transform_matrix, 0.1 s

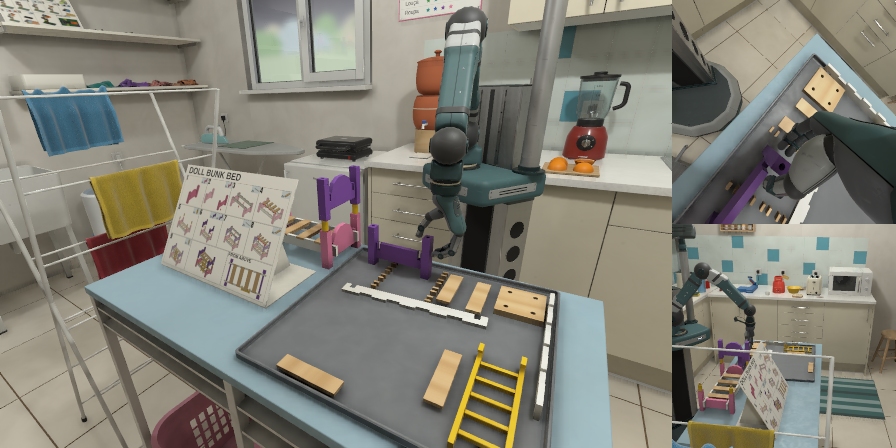R 381 301 104, 32 -51 -80, -43 67 -60, 43, tips 15 18 124, 21 76 125, 4 76 125. Base. Camera 850 930 462, -32 -87 -37, -93 36 -4
matrix: -0.846 -0.427 0.320 0.381 -0.534 0.675 -0.510 0.301 0.002 -0.602 -0.798 0.104; gripper: 0.043; thumb: 0.015 0.018 0.124; index: 0.021 0.076 0.125; middle: 0.004 0.076 0.125
base: 0.000 0.000 0.000

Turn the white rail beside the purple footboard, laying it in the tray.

matrix: -0.846 -0.427 0.321 0.381 -0.534 0.675 -0.510 0.301 0.001 -0.602 -0.798 0.107; gripper: 0.042; index: 0.021 0.075 0.125
